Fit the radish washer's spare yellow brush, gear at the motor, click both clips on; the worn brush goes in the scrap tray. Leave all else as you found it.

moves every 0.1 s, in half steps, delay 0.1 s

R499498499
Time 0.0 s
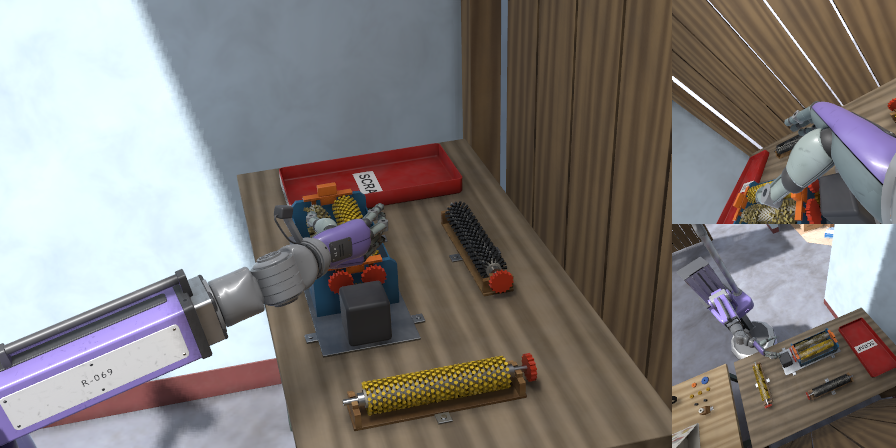C530 R489691592497514599600501503093t515490622i521603619m504605623r487605619l472601598e440691532

Rt500504500i500497501m500496500r500496500l500498501
R499496499t500507500i500494502m500493500r500493500l500495503
Rt500510500i500491503m500490500r500490500l500493504
Rt500511500i500490503m500489500r500490500l500493503
Rt500511500i500489502m500489500r500489500l501493503
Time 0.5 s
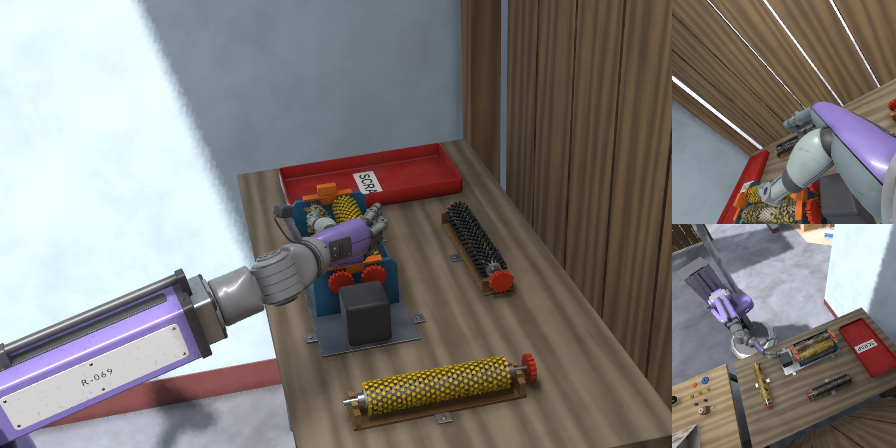C530 R489690592497514599600501503083t515499622i521596621m504597623r488597620l472596602e440690532

Rt500511500i500489501m500489500r500489500l501493503
Rt500510500i500489501m500489500r500489500l500494502
Rt500507500i500490500m500489500r500489500l500493502
Rt500506500i500489500m500489500r500489500l500492502
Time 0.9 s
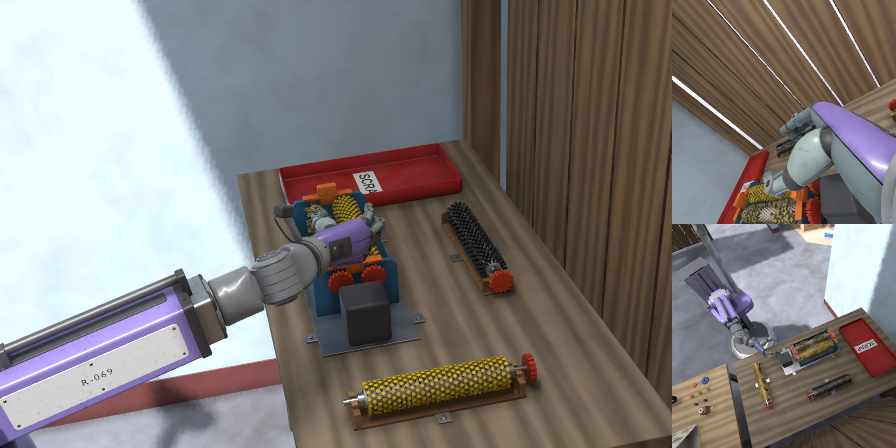C530 R489690592497514599600501503059t515510622i521584623m504585623r488585620l472588604e440690532

R500498497t500505500i500490500m500489500r500489500
Rt500506500i500495500m500495500r500494500l500494502
Rt500507500i500495500m500495500r500494500l500494501
Rt500507500i500496500m500496500l500491501
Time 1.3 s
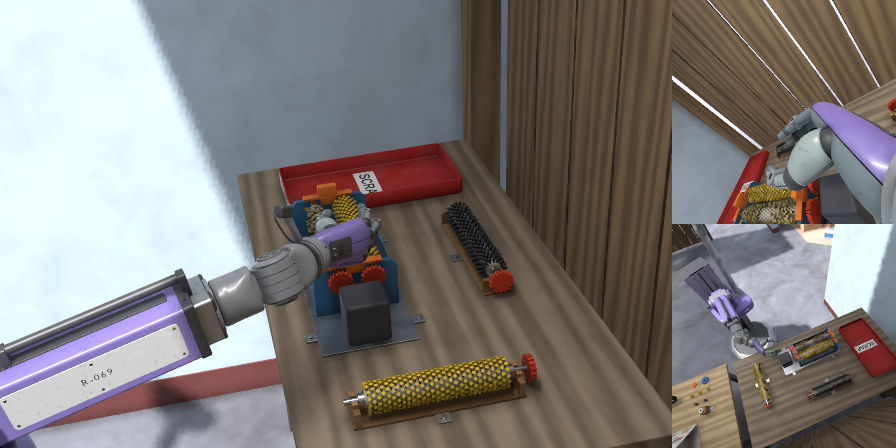C530 R489690592497514599600501503040t515517622i521572623m504572623r488572620l472580607e440690531

Rt500508500l500494501
Rt500506498i500494499m500496499l500495500
Rt500501500i500499500m500499500 B500501500
Rt500501500 B501506500
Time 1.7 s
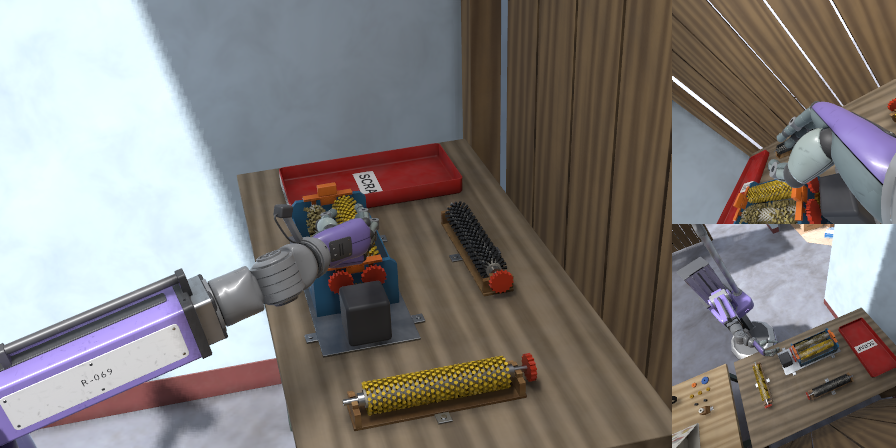C530 R489690592497514599600501503027t515526622i521568623m504568623r488569620l472572608e440690531

R499498499 B503515500
B506526500
B508536500
B510545500
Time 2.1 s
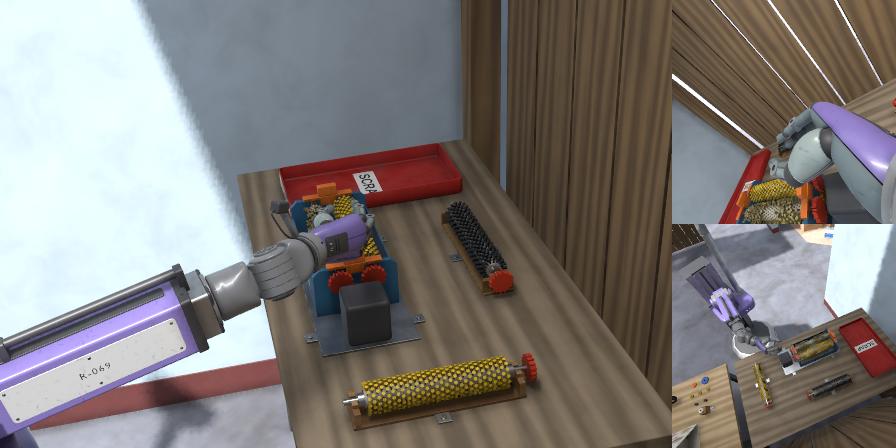C530 R487690597497514599600501503026t515527622i521568623m504568623r488569620l472570607e437690537

B511552501
B512558501
B513563500
B514566500
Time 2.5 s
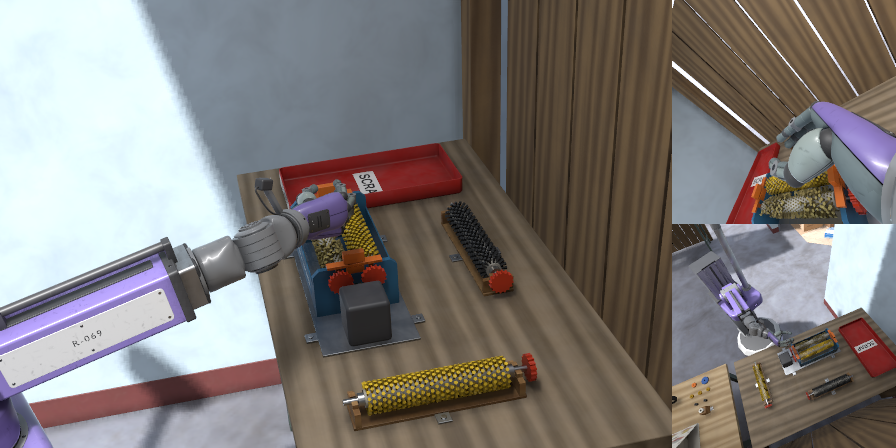C530 R478690621497514599600501503026t515527622i521568623m504568623r488569620l472570607e427690565

B514567501
B514567501
B514565500
B513561500
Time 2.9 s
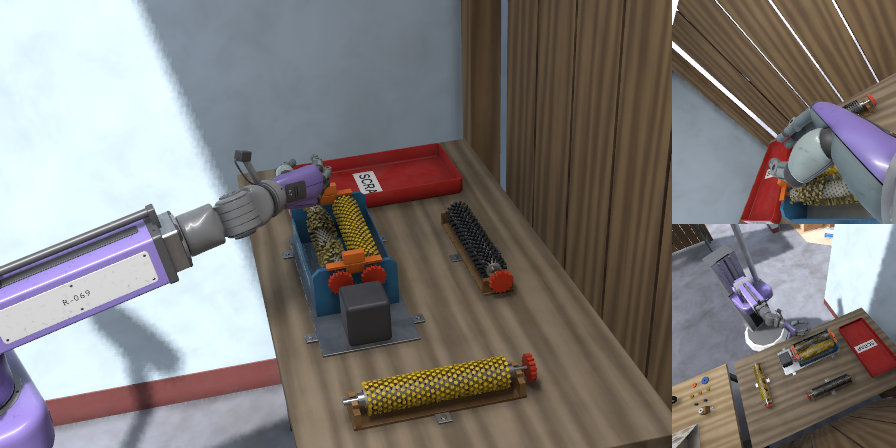C530 R467690649497514599600501503026t515527622i521568623m504568623r488569620l472570607e417690592

B512555500
B510548500
B508540500
B507531500
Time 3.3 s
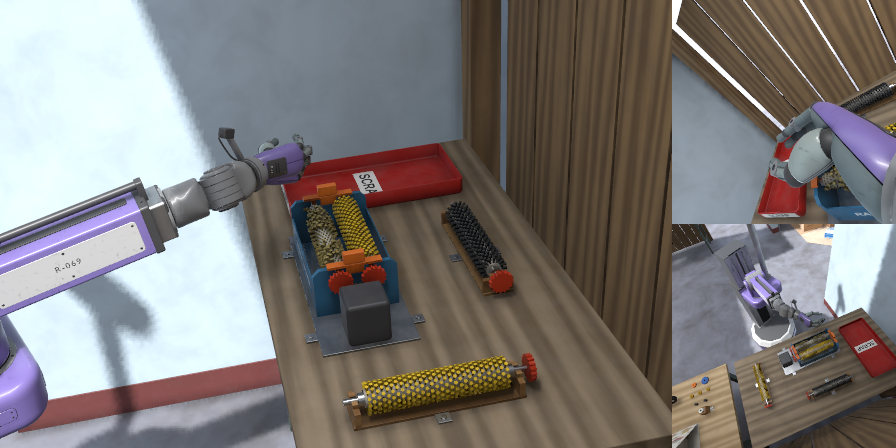C530 R460690669497514599600501503026t515527622i521568623m504568623r488569620l472570607e410690608

B505522500
B502511500
hold
hold
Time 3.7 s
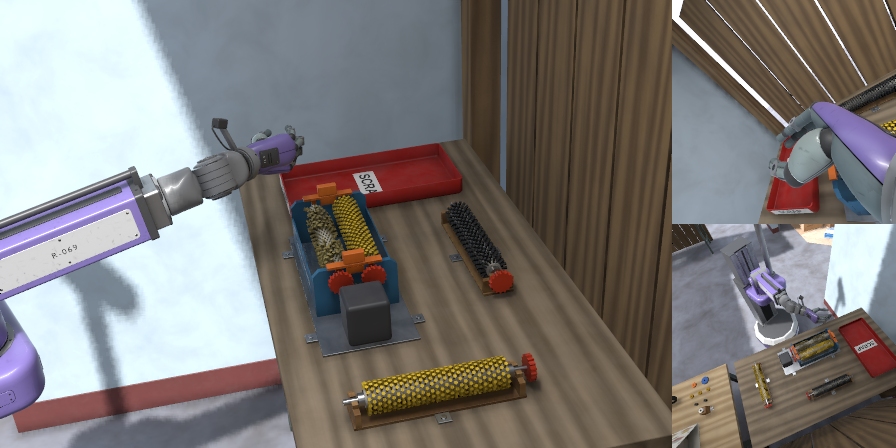C530 R456690678497514599600501503026t515527622i521568623m504568623r488569620l472570607e407690618

hold
hold
R501498499496500496500
R503500497491498492500
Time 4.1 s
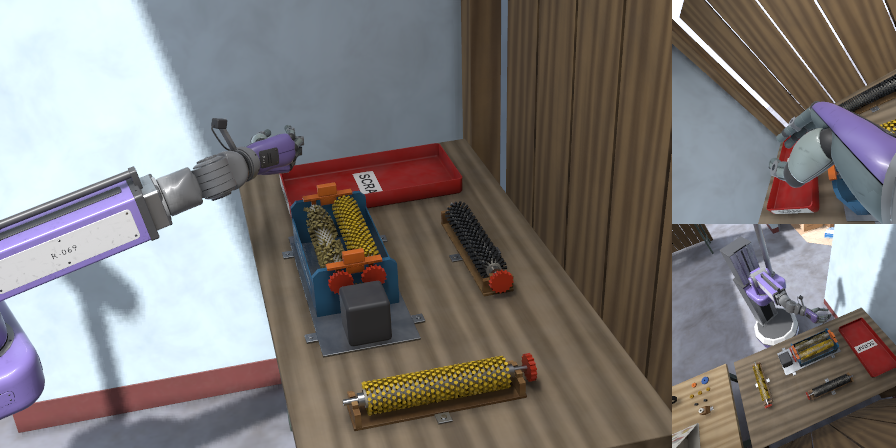C530 R456690678497514599600501503026t515527622i521568623m504568623r488569620l472570607e407690618

R503500497482496486500
R503502500476494481500
R504502502470494475500
R506502500471494473500
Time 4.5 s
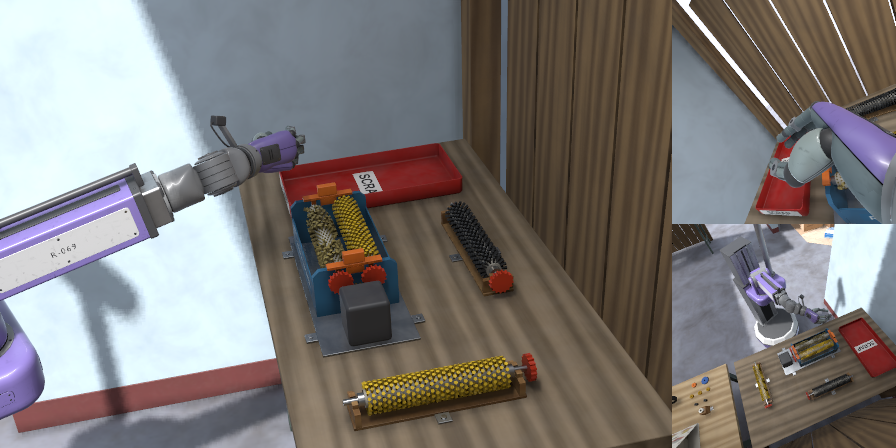C530 R457691678496525597600493506026t515527622i521568623m504568623r488569620l472570607e408688618

R506502500471494473500
R506504500471492473500
R504504502472492471500
R504502502472492471500
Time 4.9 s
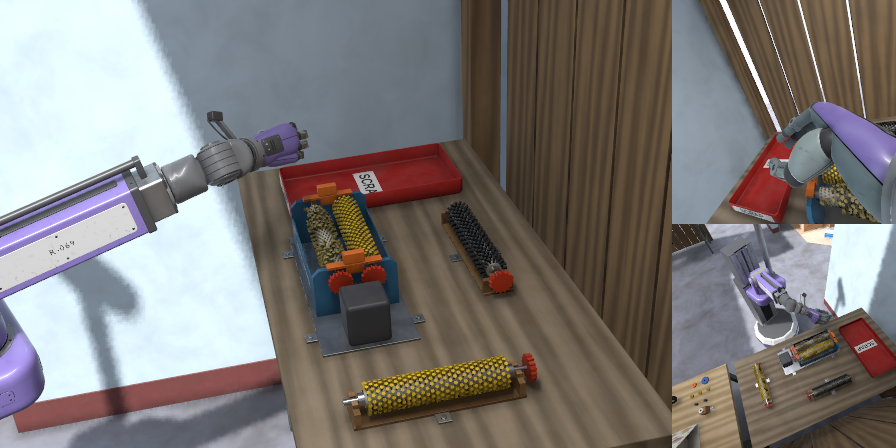C530 R458693678499548588595474515026t515527622i521568623m504568623r488569620l472570607e411684619

R503502503474492470500
R503502503475492469500
R503504503475492469500
R504504502476492470500
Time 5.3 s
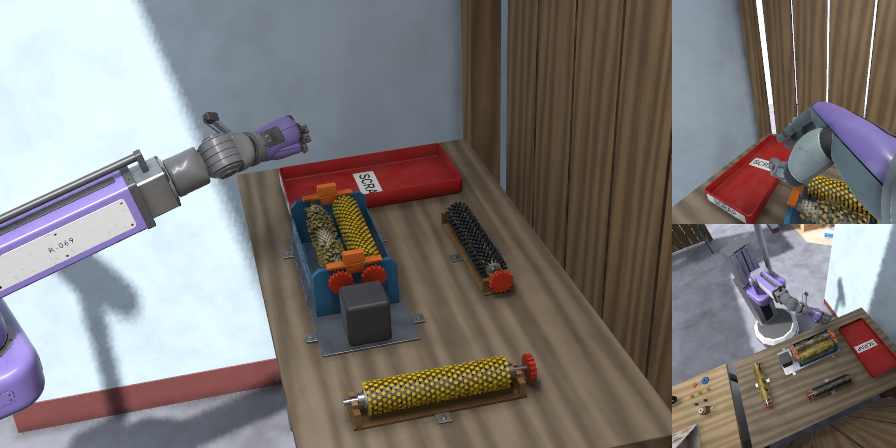C530 R459694678505561579588460525026t515527622i521568623m504568623r488569620l472570607e411682620

R505504503478490469500
R504504504478490469500
R504504504477490467500
R503504503477490467500
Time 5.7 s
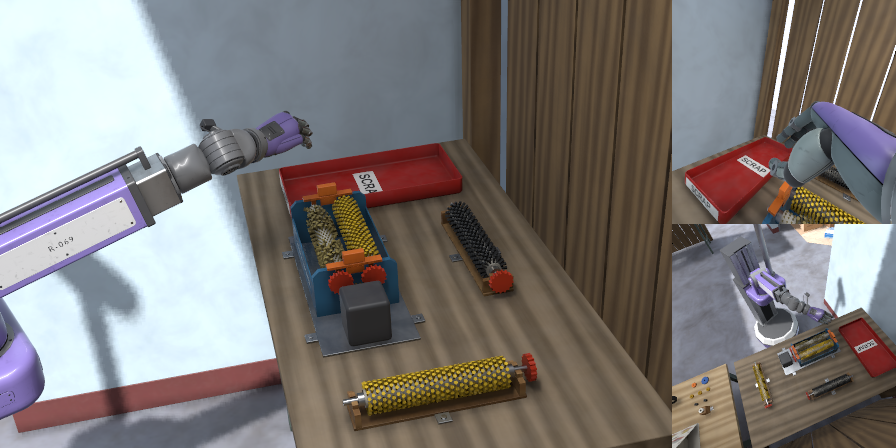C530 R460695679515571569576447538026t515527622i521568623m504568623r488569620l472570607e412682622

R503504503479490468500
R503504503479490468500
R504506504479490468500
R505506503478488469500
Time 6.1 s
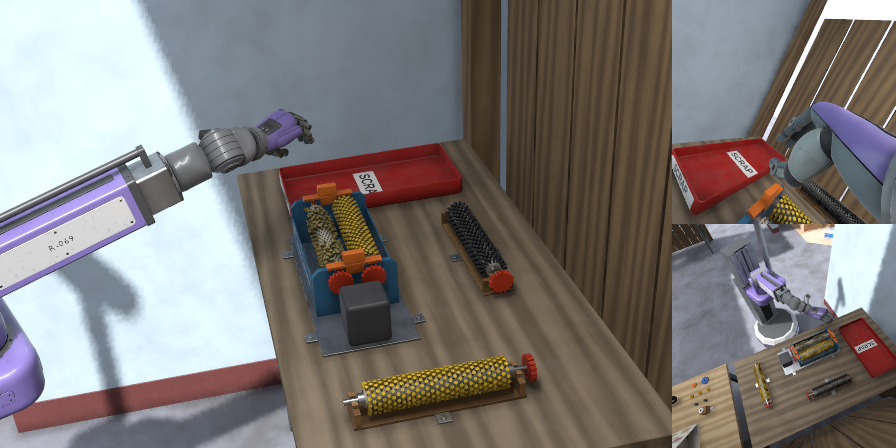C530 R462697680529576558558438553026t515527622i521568623m504568623r488569620l472570607e412682624

R504508502478488469500
R504508502476488470500
R505508503476488470500
R507508502475486472500
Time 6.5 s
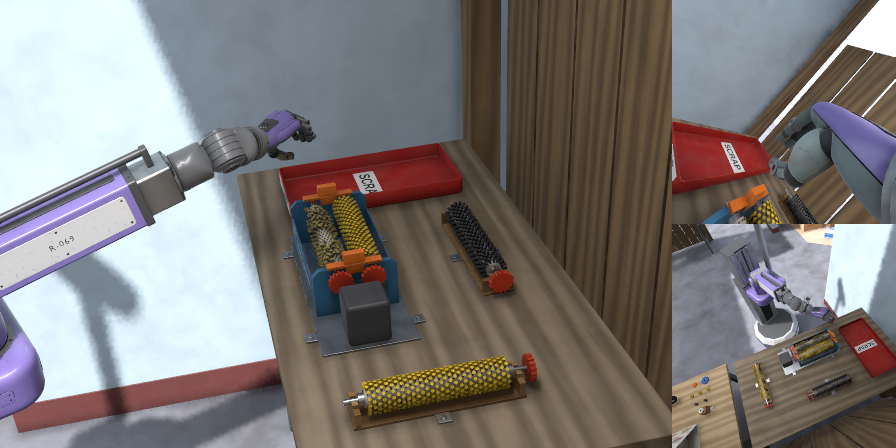C530 R463699680541577548539437567026t515527622i521568623m504568623r488569620l472570607e413682625

R507510502475486472500
R507510502475484474500
R505512503473484476500
R507512502472484477500
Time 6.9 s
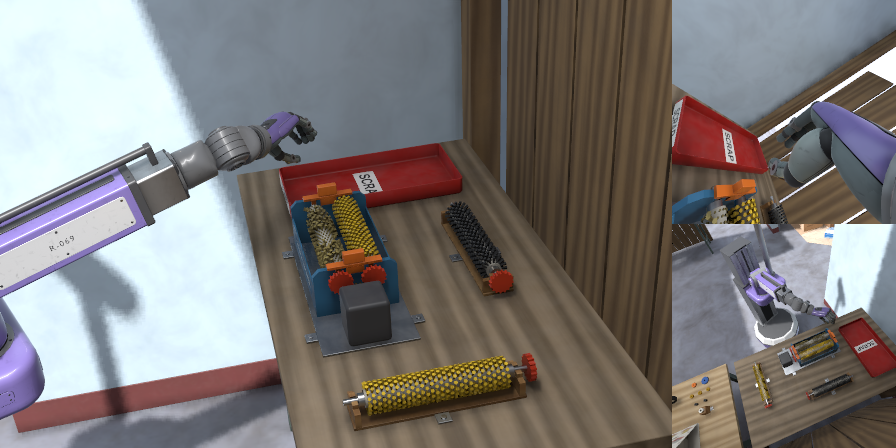C530 R465701681551576539520445581026t515527622i521568623m504568623r488569620l472570607e415682627

R505514503470484478500
R508514503470484478500
R507514505469484480500
R508514503469484482500
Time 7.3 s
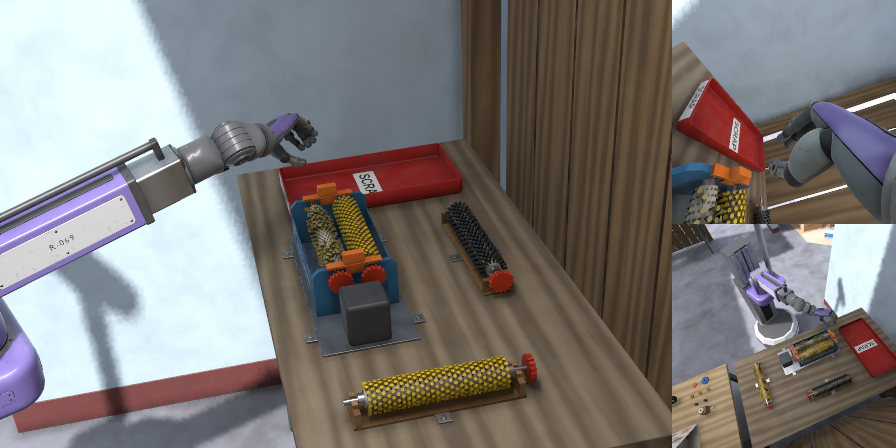C530 R467704681558575531505459591026t515527622i521568623m504568623r488569620l472570607e417681629

R507516502467484484500
R508518501466484485500
R510518502467484487500
R511518501468486488500
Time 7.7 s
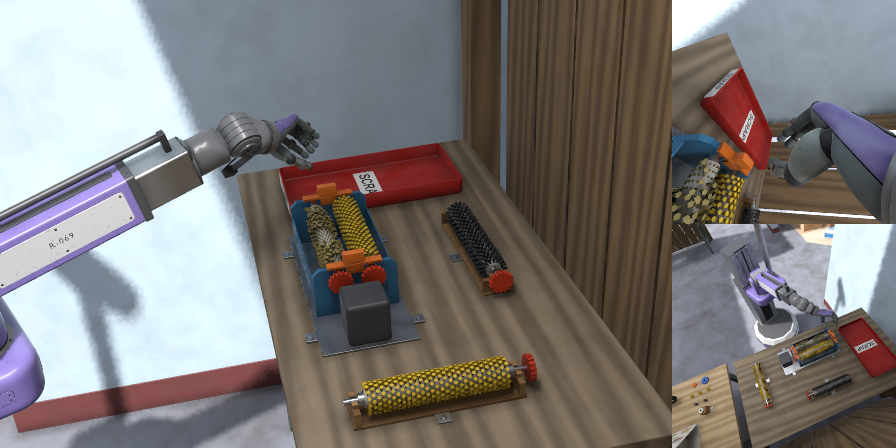C530 R469708682565573519489484598026t515527622i521568623m504568623r488569620l472570607e421678634

R511520501476490491500
R508518501485494495500
R504510499
R501502499497500500500
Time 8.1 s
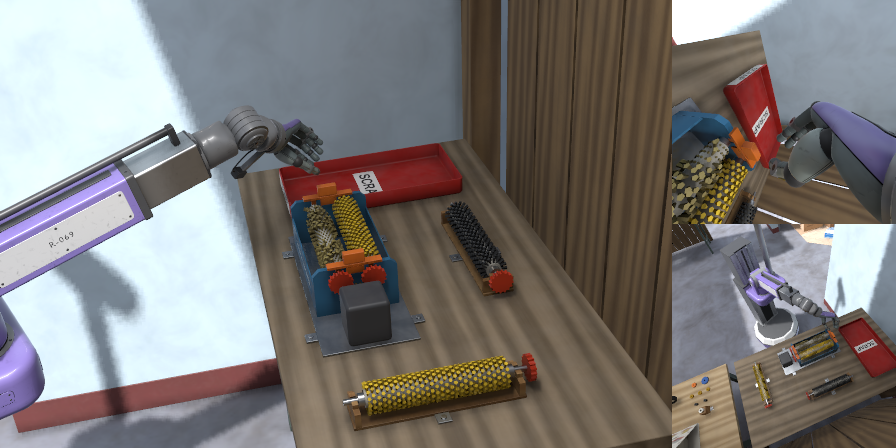C530 R471712682568572513482499598026t515527622i521568623m504568623r488569620l472570607e423678637

hold
R499498499
hold
R499504499
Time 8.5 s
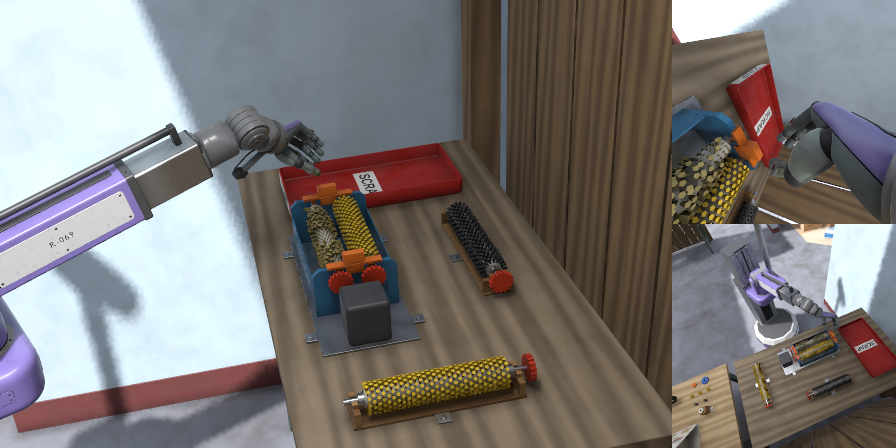C530 R471712682568572512482500598026t515527622i521568623m504568623r488569620l472570607e423679638

R501516499
R504528499
R508538501501500499500
R513540502
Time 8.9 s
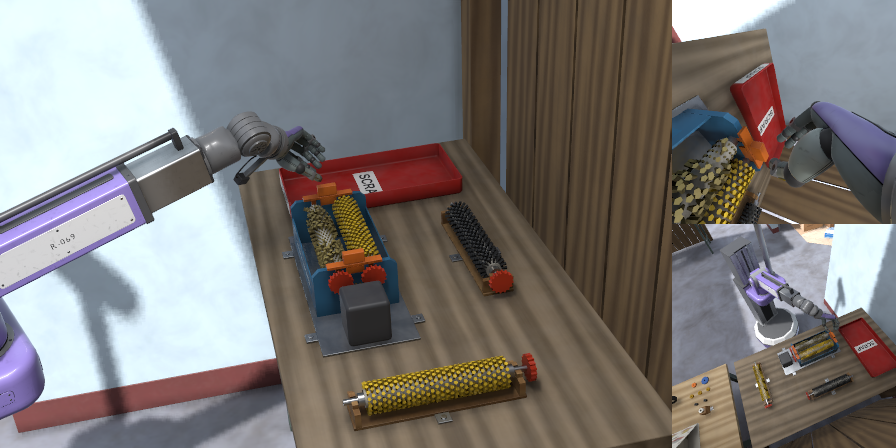C530 R472717682568572512482500598026t515527622i521568623m504568623r488569620l472570607e424683638

R515540502
R517534501
R514530501
R508520501
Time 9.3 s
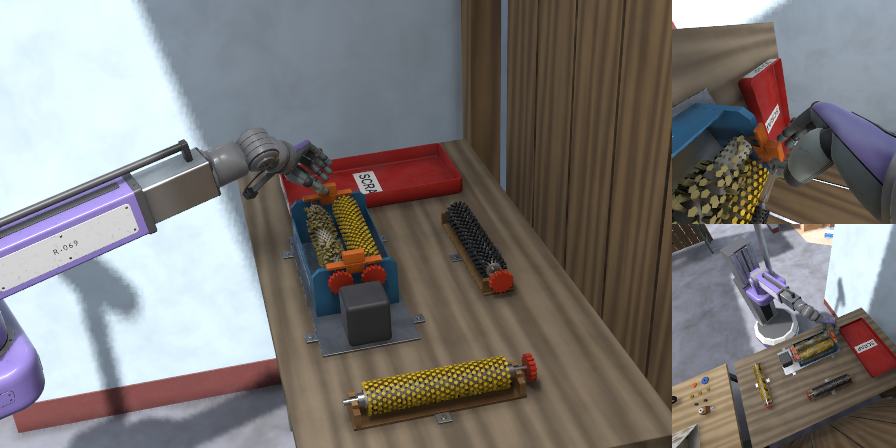C530 R475724683569572513482500598026t515527622i521568623m504568623r488569620l472570607e426688638

hold
R500500497
hold
hold
Rt500502500i500497500m500498500r500497500l500497500
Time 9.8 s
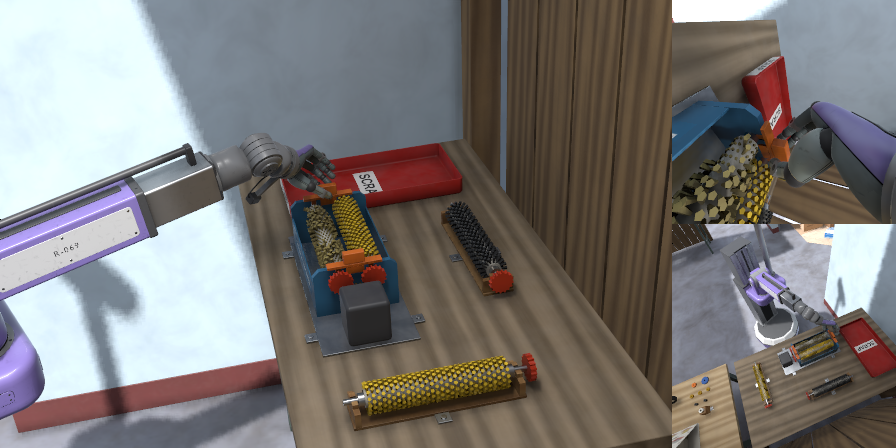C530 R476726683569572513482500598026t515527622i521568623m504568623r488569620l472570607e427691638

Rt500505500i500494500m500495500r500494500l500493500
Ri500494499m500495500r500494500
Rt500505500i500494499m500495500r500494500l500495500
Rt500504500i500496499m500495500r500494500l500497500
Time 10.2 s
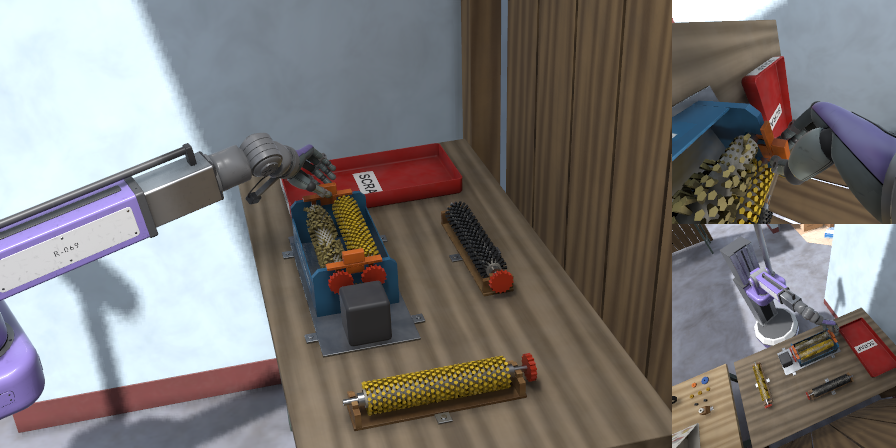C530 R476726683569572513482500598016t515532622i521562623m504563623r488562620l472564607e427691638

Rt500504500i500502500m500494500r500494500l500497500
Rt500504500m500499500r500494500
Rt500504500r500494500l500498500
Rt502519492i499491498m500492496r500500499l500497500
